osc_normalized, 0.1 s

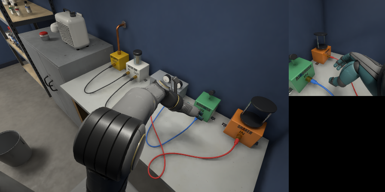R 514 10 173, 64 1 -76, 1 -100 0, 31, tips 9 18 104, 18 61 106, 3 61 105. Base. Camera 61 -100 651, 55 47 -69, 67 -74 3

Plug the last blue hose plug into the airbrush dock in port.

[-0.010, 0.000, 0.009, 0.000, 0.000, 0.000, 0.23, 0.000, 0.000, 0.000, 0.000, 0.000, 0.000, 0.000, 0.000, 0.000, 0.000, 0.000, 0.000]
